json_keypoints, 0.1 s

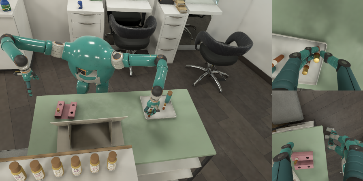R 422 -292 149, -8 6 -99, -98 -17 7, 126, tips 0 -75 145, 12 74 147, -12 74 147. L 425 525 56, 0 -1 -100, 39 -92 0, 7, tips 0 14 145, 12 -5 146, -12 -15 147. Base. Camera 1370 344 1265, -69 4 -73, -9 99 13
{"right": {"points": [432.3, -299.7, 268.1, 494.1, -280.0, 143.5, 350.5, -304.8, 154.0], "thumb": [0.0, -74.8, 145.5], "index": [11.5, 73.6, 146.9], "middle": [-11.5, 73.6, 147.0]}, "left": {"points": [425.5, 526.1, 175.8, 430.5, 513.0, 55.8, 419.9, 537.8, 55.7], "thumb": [0.0, 13.8, 145.0], "index": [11.5, -5.4, 145.7], "middle": [-11.5, -15.0, 147.0]}, "base": [0.0, 0.0, 0.000]}

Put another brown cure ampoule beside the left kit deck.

{"right": {"points": [432.2, -299.8, 268.1, 494.0, -280.1, 143.5, 350.4, -304.9, 154.0], "index": [11.5, 72.9, 146.9], "middle": [-11.5, 73.5, 147.1]}, "left": {"points": [425.8, 520.3, 200.2, 429.5, 510.4, 80.3, 421.6, 528.7, 80.2], "thumb": [0.0, 7.3, 142.0], "index": [11.5, -1.9, 143.6], "middle": [-11.5, -7.8, 144.3]}, "base": [-0.1, 0.1, 0.000]}
